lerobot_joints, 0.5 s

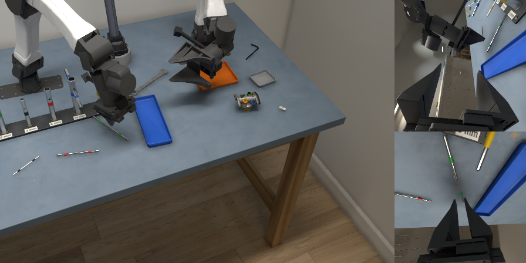R joints 32 17 99 51 85 4, 353 -96 56, 14 20 -97, -48 87 11, 18. L joints 8 -16 159 -40 36 84, 310 100 162, 46 -88 -14, -14 8 -99, 75. Camera 1308 -243 977, -65 28 -71, 36 93 4
{"right_j1.pos": 31.8, "right_j2.pos": 17.4, "right_j3.pos": 98.6, "right_j4.pos": 51.1, "right_j5.pos": 84.7, "right_j6.pos": 4.3, "right_grip.pos": 24, "left_j1.pos": 8.1, "left_j2.pos": -16.2, "left_j3.pos": 159.5, "left_j4.pos": -40.0, "left_j5.pos": 36.3, "left_j6.pos": 84.2, "left_grip.pos": 100}

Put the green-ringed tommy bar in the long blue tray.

{"right_j1.pos": 32.4, "right_j2.pos": 20.6, "right_j3.pos": 103.3, "right_j4.pos": 43.4, "right_j5.pos": 85.1, "right_j6.pos": 4.6, "right_grip.pos": 24, "left_j1.pos": 8.1, "left_j2.pos": -16.2, "left_j3.pos": 159.5, "left_j4.pos": -40.0, "left_j5.pos": 36.3, "left_j6.pos": 84.2, "left_grip.pos": 100}
